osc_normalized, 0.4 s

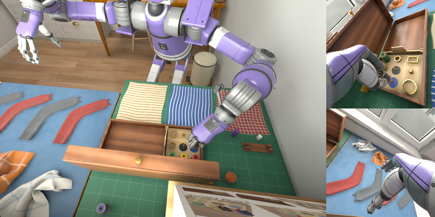R 497 -295 1038, 0 0 -100, 100 0 0, 96, tips 15 -12 123, 21 106 124, 4 106 125, -13 107 122. L 557 337 860, 3 -2 -100, -82 57 -3, 20, tips 15 -29 124, 24 -63 125, 6 -64 125, -10 -42 56. Base. Camera 818 304 1379, -55 -21 -81, -36 93 0

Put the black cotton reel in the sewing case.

[0.000, 0.000, 0.000, 0.000, 0.000, 0.000, -1.00, 0.000, 0.000, 0.000, 0.000, 0.000, 0.000, 0.000, 0.000, 0.000, 0.000, 0.000, 0.000, 0.057, -0.225, -0.063, 0.001, 0.000, -0.230, 0.88, 0.000, 0.000, 0.000, 0.000, 0.000, 0.000, 0.000, 0.000, 0.000, 0.000, 0.000, 0.000, 0.000, 0.000, 0.000]
